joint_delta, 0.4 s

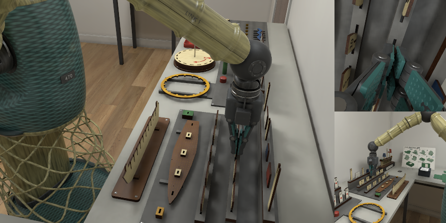R joints 134 5 31 90 -30 -54 111, 793 -1 77, 0 1 -100, 95 31 0, 4. Torso joints 486. Base. Camera 960 -615 591, -43 71 -56, 86 52 -1

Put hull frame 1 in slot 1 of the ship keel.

R537522530508495453444497 B500500500
